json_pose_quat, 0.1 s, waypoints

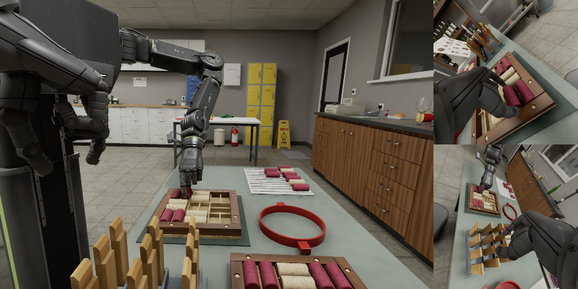R 452 -300 243, 0 0 -100, 34 94 0, 15, tips 12 20 104, 13 60 105, 5 36 62, -9 34 55, -18 32 50. L 378 75 46, 0 0 -100, -33 95 0, 31, tips 13 -10 105, 13 -69 105, 5 -37 53, -8 -36 47, -18 -36 43. Base. Camera 652 -443 301, -33 92 -21, 94 34 2
{"right": {"position": [0.452, -0.300, 0.243], "rotation": [0.000, -0.175, -0.985, -0.002], "gripper": 0.015, "thumb": [0.012, 0.020, 0.104], "index": [0.013, 0.060, 0.105], "middle": [0.005, 0.036, 0.062], "ring": [-0.009, 0.034, 0.055], "little": [-0.018, 0.032, 0.050]}, "left": {"position": [0.378, 0.075, 0.046], "rotation": [0.002, 0.165, -0.986, 0.002], "gripper": 0.031, "thumb": [0.013, -0.010, 0.105], "index": [0.013, -0.069, 0.105], "middle": [0.005, -0.037, 0.053], "ring": [-0.008, -0.036, 0.047], "little": [-0.018, -0.036, 0.043]}, "base": [0.000, 0.000, 0.000]}

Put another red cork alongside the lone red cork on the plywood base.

{"right": {"position": [0.452, -0.300, 0.242], "rotation": [-0.003, -0.172, -0.985, -0.002], "thumb": [0.013, 0.021, 0.104], "index": [0.013, 0.059, 0.105], "little": [-0.017, 0.033, 0.049]}, "left": {"rotation": [0.000, 0.163, -0.987, -0.001], "gripper": 0.033, "thumb": [0.013, -0.008, 0.105], "index": [0.013, -0.071, 0.105], "little": [-0.018, -0.035, 0.043]}}
